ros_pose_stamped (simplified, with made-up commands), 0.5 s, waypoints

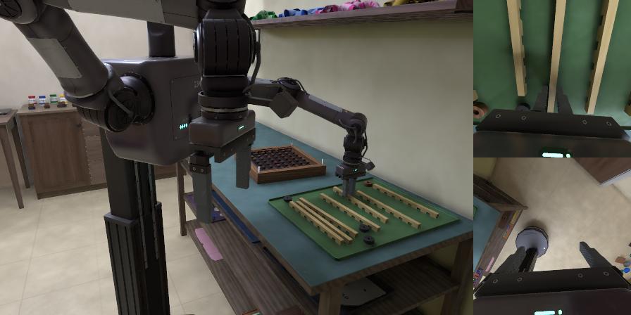R 433 -358 389, 0 0 -100, 0 -100 0, 110. L 518 521 30, 0 0 -100, -67 -74 0, 18. Base. Camera 642 -752 608, -41 85 -34, 90 44 0
right_pose: {position: {x: 0.4330, y: -0.3583, z: 0.3894}, orientation: {x: -1.000, y: 0.000, z: 0.001, w: 0.000}}
right_gripper: {position: 0.1100}
left_pose: {position: {x: 0.5176, y: 0.5209, z: 0.0302}, orientation: {x: 0.933, y: -0.360, z: 0.000, w: 0.000}}
left_gripper: {position: 0.0182}
base: {forward: 0.0000, left: 0.0000, turn_left: 0.000}

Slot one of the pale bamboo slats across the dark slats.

right_pose: {position: {x: 0.4332, y: -0.3583, z: 0.3893}, orientation: {x: -1.000, y: 0.000, z: 0.001, w: 0.000}}
left_pose: {position: {x: 0.5176, y: 0.5209, z: 0.0459}, orientation: {x: 0.933, y: -0.360, z: 0.000, w: 0.001}}
left_gripper: {position: 0.0002}
base: {forward: 0.0001, left: 0.0000, turn_left: 0.000}
